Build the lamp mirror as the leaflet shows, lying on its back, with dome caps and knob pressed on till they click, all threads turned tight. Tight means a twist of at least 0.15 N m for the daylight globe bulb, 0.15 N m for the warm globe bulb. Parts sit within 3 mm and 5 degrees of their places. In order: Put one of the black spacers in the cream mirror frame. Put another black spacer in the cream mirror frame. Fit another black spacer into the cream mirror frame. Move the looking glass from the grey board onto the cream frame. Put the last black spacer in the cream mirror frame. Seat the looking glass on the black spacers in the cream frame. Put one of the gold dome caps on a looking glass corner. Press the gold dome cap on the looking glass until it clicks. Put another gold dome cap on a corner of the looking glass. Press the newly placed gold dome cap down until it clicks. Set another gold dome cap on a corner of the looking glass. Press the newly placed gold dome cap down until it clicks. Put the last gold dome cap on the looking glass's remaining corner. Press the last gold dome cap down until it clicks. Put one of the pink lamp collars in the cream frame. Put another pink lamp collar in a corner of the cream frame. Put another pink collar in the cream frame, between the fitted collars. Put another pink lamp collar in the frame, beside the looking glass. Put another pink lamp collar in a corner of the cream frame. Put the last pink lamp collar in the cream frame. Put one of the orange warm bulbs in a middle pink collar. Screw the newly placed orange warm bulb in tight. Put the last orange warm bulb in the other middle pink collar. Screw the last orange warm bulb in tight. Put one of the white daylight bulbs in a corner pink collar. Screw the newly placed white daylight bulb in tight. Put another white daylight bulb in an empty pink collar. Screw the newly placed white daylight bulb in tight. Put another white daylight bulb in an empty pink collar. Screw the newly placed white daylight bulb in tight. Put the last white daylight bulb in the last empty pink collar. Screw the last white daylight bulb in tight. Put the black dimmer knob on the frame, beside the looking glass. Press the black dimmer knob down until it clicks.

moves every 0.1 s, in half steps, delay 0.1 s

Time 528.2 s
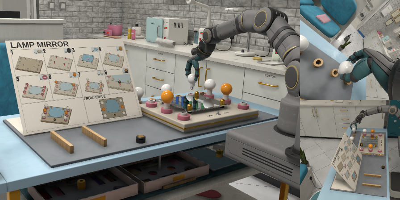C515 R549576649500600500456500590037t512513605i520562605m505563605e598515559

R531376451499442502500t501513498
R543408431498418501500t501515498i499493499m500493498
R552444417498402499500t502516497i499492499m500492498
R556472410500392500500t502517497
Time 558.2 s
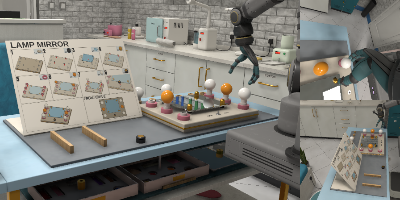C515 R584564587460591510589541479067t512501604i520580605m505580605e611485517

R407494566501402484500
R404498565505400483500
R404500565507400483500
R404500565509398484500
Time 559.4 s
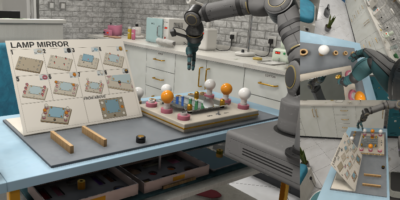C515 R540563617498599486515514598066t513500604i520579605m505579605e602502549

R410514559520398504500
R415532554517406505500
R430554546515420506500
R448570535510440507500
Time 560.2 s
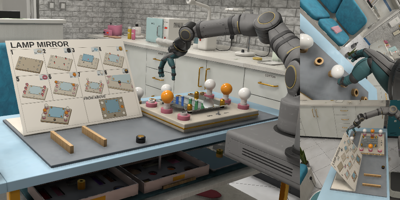C515 R521576630501600500443500582066t513500604i520579605m505579605e599519561

hold
hold
hold
R500522500t500503500i500497500m500497500
R501544498500498500500t500506500i500495500m500494500
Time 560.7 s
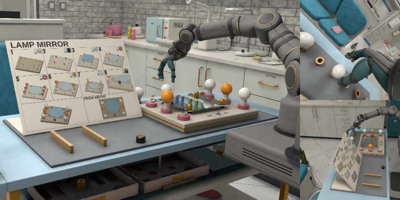C515 R521577630500600500443500582066t513500604i520579605m505579605e599520562

R501560498i500495500
R502558501t500505500i500495500m500495500e500524513
R500540500t500505500i500495500m500495500
R502524501t500505500i500495500m500495500
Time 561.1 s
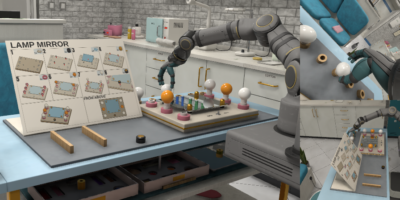C515 R521585629500600500442500582055t513506604i520573605m505573605e599522563

Rt500505500i500495500m500495500
Rt500505500i500495500m500495500
Rt500504500i500495500m500495500
Rt500504500i500495500m500496500
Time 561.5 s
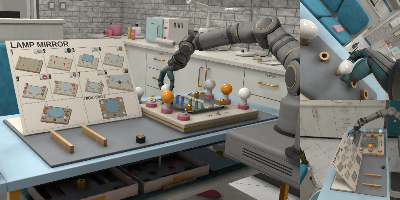C515 R521588629500600500442500581043t513511604i520567605m505567605e599523564

Rt500499500i501500500m500501500
Rt500507500i500498500m500498500
Rt501513498i500495499m500495499
Rt501517497i499492499m500493498
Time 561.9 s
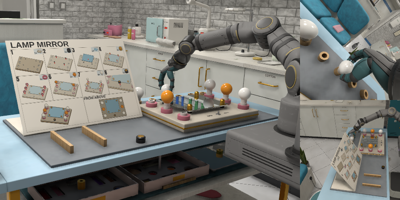C515 R521588629500600500442500581041t513512605i520565605m505565605e599523564

Rm500493498
Rt501516497i499490499m500491498
R500488500
R500468500
R497448495500496500500
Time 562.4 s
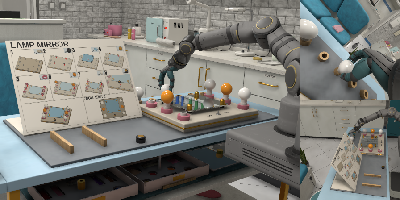C515 R521588629500600500442500581037t513515604i520564605m505564605e599523563

R496436486500486500500
R491436466498466499500
R482444440498440499500
R476454420500418500500
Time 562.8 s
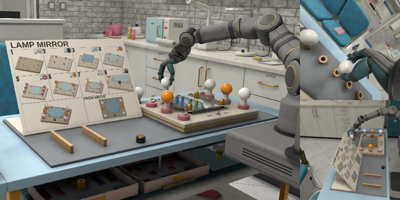C515 R520579628500600500437500578037t513514604i520564606m505563605e601520562

R470464404500402500500e540526518
R468472397499394502500e529542521
R467476392498392501500e510550522
R467476392498390501500e489550517
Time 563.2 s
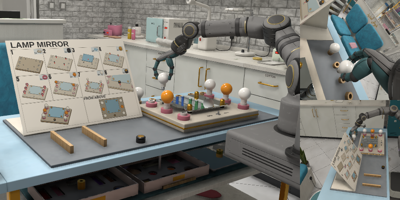C515 R516573614501600500408501540037t513514604i520564606m505563605e607522564

R467476392498390501500t502517496e467546513
R467478392500388500500e446542507
R466482390500388500500
R467490394498394499500
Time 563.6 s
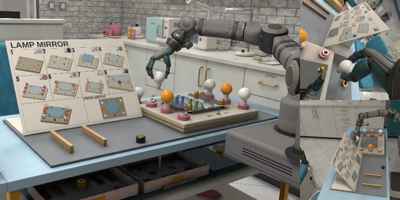C515 R511569597500600501402501482037t513514604i520564606m505563605e604529567

R470500404498404499500
R477514424498424499500
R486528450498450499500
R493530473498472499500
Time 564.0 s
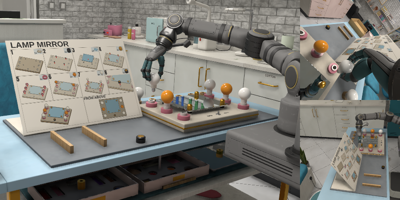C515 R506569582500600501425501434037t513515604i520564606m505563605e592534565

R499524489
hold
hold
hold
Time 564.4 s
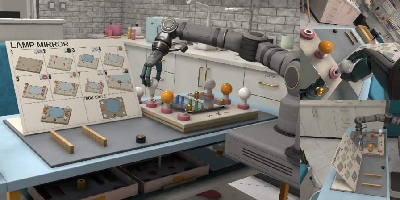C515 R505573578500600500434500425037t513515604i520564606m505563605e588536564

hold
R500500500
R499504502
R498510501499502502500
R499512502
R499514502
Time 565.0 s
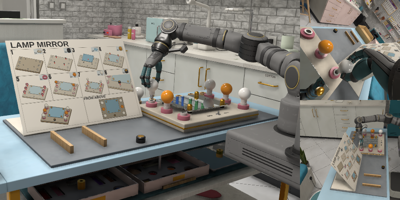C515 R504574578500600500434500425037t513515604i520564606m505563605e588536564

R502514501
R502514501
R502512501
hold
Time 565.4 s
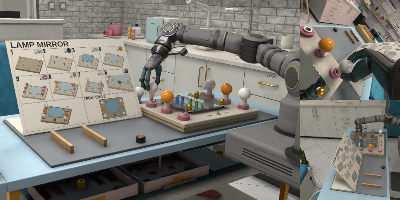C515 R504576578500600500433500425037t513515604i520564606m505563605e589537565

Rt502517497i498490498
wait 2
R500502500
R499500502
hold
R499502502
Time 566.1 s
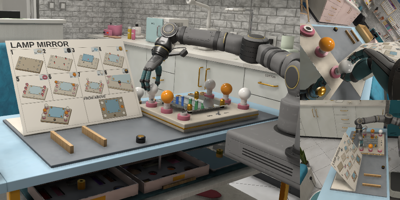C515 R504577578499600500433499425035t513514604i520563605m505561604e589537565

R501504502
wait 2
R501502502501526498500e531496509
R501502502501554498500
R503502503502590499500
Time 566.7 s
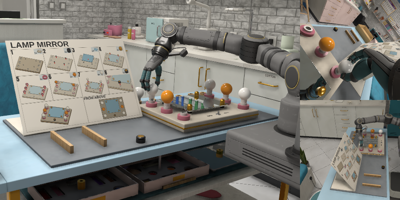C515 R504577578500600500432499427035t513514604i520563605m505561604e590537565

R505502504502618501500e603430503
R506502502500634500500
R506502500499642502500
R507504498499644502500e503340411
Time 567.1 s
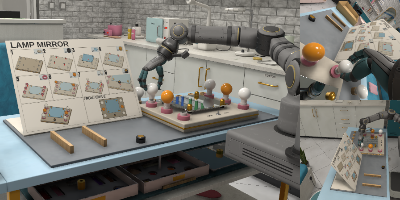C515 R505576579501600501404501474035t514515604i520563605m505561604e604528566

R507506496499644502500
R507504496499644502500
R507502496499646502500e413414387
R505502497501648502500
